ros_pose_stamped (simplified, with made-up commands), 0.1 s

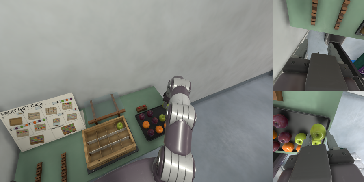R 477 -507 86, 1 -1 -100, 36 -93 1, 51. L 244 406 169, -1 0 -100, 0 -100 0, 70. Base. Camera 17 -34 886, 63 -28 -72, -40 -92 0
right_pose: {position: {x: 0.4771, y: -0.5074, z: 0.0857}, orientation: {x: 0.984, y: 0.181, z: 0.006, w: 0.004}}
right_gripper: {position: 0.0512}
left_pose: {position: {x: 0.2439, y: 0.4058, z: 0.1695}, orientation: {x: -1.000, y: 0.000, z: 0.003, w: 0.001}}
left_gripper: {position: 0.0697}
base: {forward: 0.0000, left: 0.0000, turn_left: 0.000}

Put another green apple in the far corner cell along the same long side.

right_pose: {position: {x: 0.4764, y: -0.4790, z: 0.1257}, orientation: {x: 0.982, y: 0.189, z: 0.004, w: -0.002}}
right_gripper: {position: 0.0476}
left_pose: {position: {x: 0.2434, y: 0.4062, z: 0.1695}, orientation: {x: -1.000, y: 0.000, z: 0.003, w: 0.001}}
